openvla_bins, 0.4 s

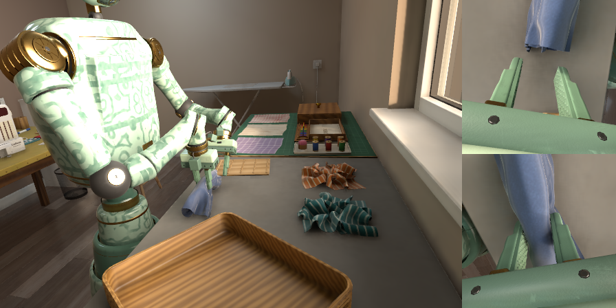R -88 101 979, 12 90 43, 95 2 -31, 27. L -46 67 1095, -9 98 -18, -95 -3 30, 38. Base. Camera 454, -8 -94 -33

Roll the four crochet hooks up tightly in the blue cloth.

128 125 127 128 128 128 56 134 133 133 110 128 134 75 128 128 128
